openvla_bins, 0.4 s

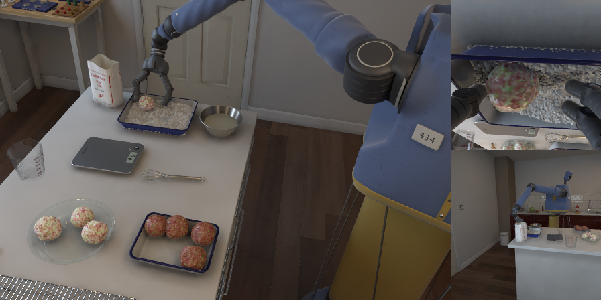R -312 -215 1733, -16 99 5, 98 17 -9, 98, tips 0 -61 177, 15 60 178, -15 60 178. Base. Camera 1890, 6 -78 -62

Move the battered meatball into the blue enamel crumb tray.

128 125 124 164 138 127 165 128 128 128 128 128 128 128 128 128 128 128 128
